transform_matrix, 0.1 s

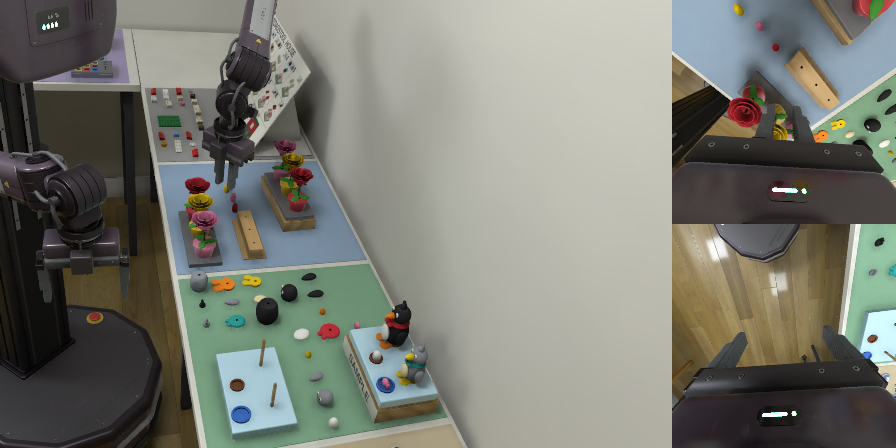R 389 -223 174, 0 0 -100, 71 71 0, 110. L 325 241 143, -1 0 -100, 100 -3 -1, 23. Base. Camera 1048 -773 975, -32 74 -59, 86 49 16
right matrix: -0.707 0.707 -0.002 0.389 0.707 0.707 0.002 -0.223 0.003 0.000 -1.000 0.174; gripper: 0.110
left matrix: 0.027 1.000 -0.006 0.325 1.000 -0.027 -0.005 0.241 -0.005 -0.005 -1.000 0.143; gripper: 0.023
base: 0.000 0.000 0.000

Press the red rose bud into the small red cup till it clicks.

right matrix: -0.707 0.707 -0.003 0.389 0.707 0.707 0.001 -0.223 0.003 -0.001 -1.000 0.174
left matrix: 0.165 0.986 -0.007 0.313 0.986 -0.165 -0.005 0.284 -0.006 -0.006 -1.000 0.111
